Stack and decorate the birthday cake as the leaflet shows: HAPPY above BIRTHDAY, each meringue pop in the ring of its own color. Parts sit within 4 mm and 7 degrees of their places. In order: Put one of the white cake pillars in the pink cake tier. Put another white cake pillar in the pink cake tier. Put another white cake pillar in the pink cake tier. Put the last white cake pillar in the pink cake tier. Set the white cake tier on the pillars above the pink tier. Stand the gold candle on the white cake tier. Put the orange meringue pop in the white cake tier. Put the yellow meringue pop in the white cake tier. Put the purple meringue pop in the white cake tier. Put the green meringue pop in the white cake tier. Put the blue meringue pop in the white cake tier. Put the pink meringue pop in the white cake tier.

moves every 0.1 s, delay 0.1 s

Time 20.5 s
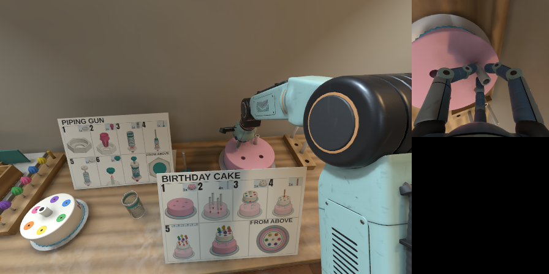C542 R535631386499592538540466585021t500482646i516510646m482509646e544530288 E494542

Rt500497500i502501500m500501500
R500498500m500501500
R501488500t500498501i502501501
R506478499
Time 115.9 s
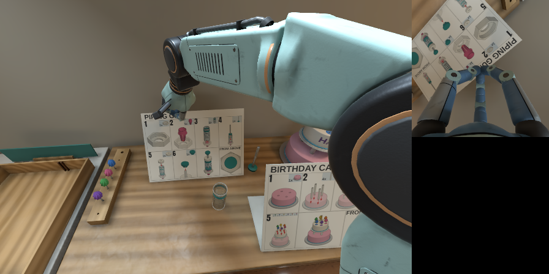C542 R472580367474586545458448574000t500493647i506504647m493504647e535518267 E494542

hold
hold
hold
hold
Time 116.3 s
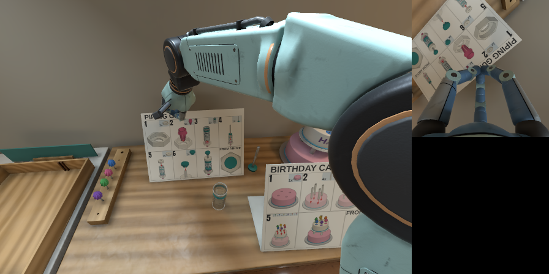C542 R472580367474586545458448574000t500493647i506504647m493504647e535518267 E494542

hold
E504501
E521507
E548516
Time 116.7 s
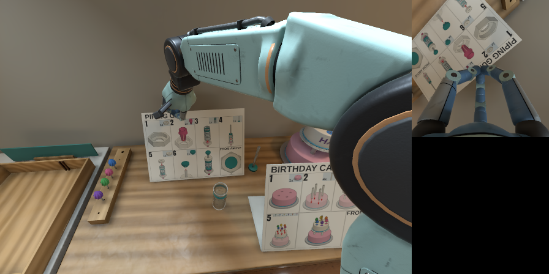C543 R475580367475586545459448575000t500493647i506504647m493504647e536518266 E496543

E580526
E610536
E633543
E649549
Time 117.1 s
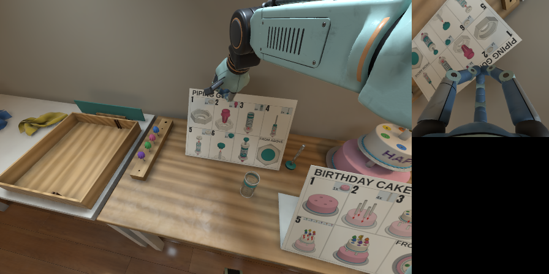C550 R533577366496586552493448585000t500493647i506504647m493504647e548515249 E520551

E655551
E652550
E638545
E615537
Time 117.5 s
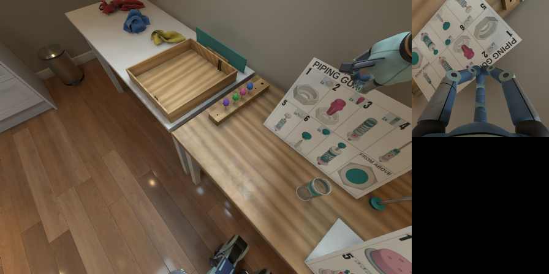C563 R609573319528586543547448571000t500493647i506504647m493504647e549511217 E557563

E586528
E552517
hold
hold
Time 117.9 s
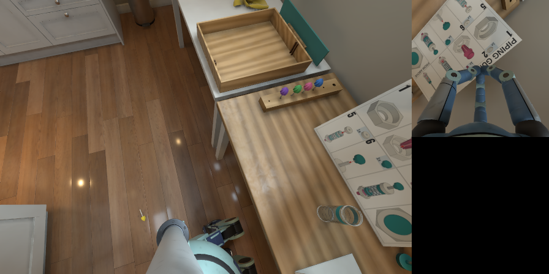C568 R630572284540586533566448555000t500493647i506504647m493504647e542510205 E574569

hold
hold
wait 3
B500501503
B499503507
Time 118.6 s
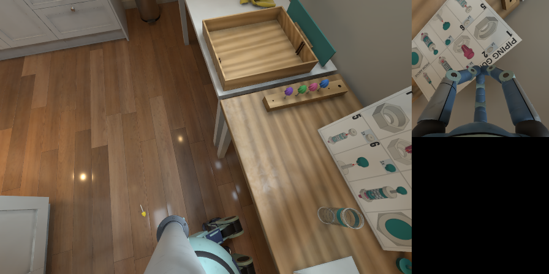C568 R630572283540586533566448554000t500493647i506504647m493504647e542509204 E575569

B497505513
B496506519
B495508525
B494510530
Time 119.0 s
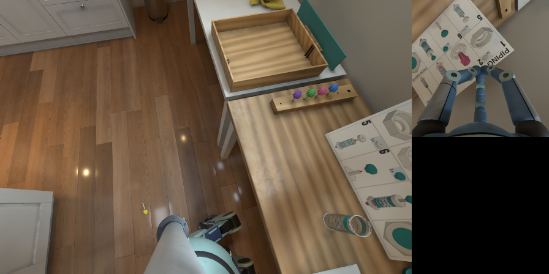C568 R630572283540586533566448554000t500493647i506504647m493504647e542509205 E575569

B493512536
B492514541
B490515546
B489517551
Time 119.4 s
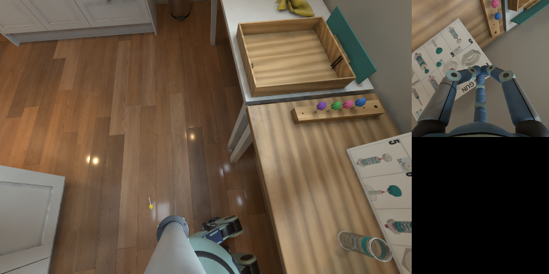C569 R630572283540586533567448554000t500493647i506504647m493504647e542509204 E575569

B489518556
B488519560
B487520563
B486522567
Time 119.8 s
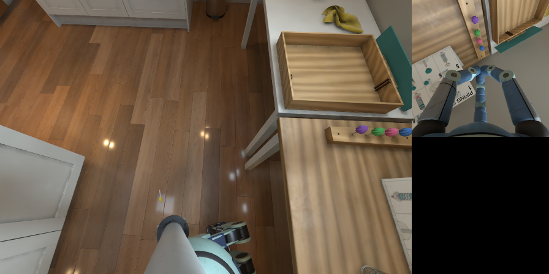C568 R630572283540586533567448554000t500493647i506504647m493504647e542510204 E575569

Ri496498497 B485523570
B484524574
Rm505498497 B484525577
B484526578
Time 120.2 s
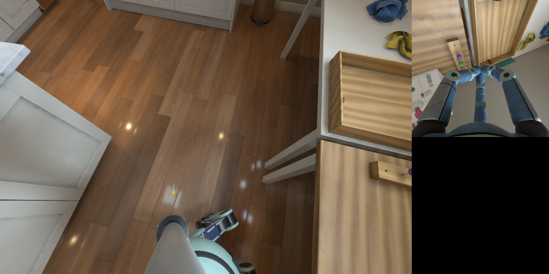C569 R630572283540586532567448554000t500493647i507504646m494504647e542509204 E575569

Ri495497498 B483526581
B482527582
B481527585
B482527584
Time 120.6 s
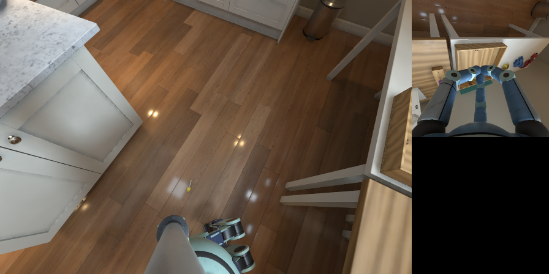C569 R630572283540586532567448554000t500493647i507504647m494504647e542509204 E575569

B482527586
B482527584
B481528586
B482528585
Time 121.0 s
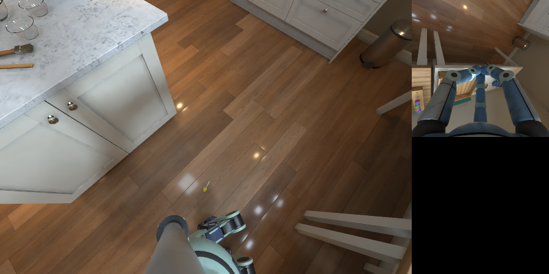C568 R630572283540586532567448554000t500493647i507504647m494504647e542509204 E575569

B482527584
B483526581
B483525579
B483525578
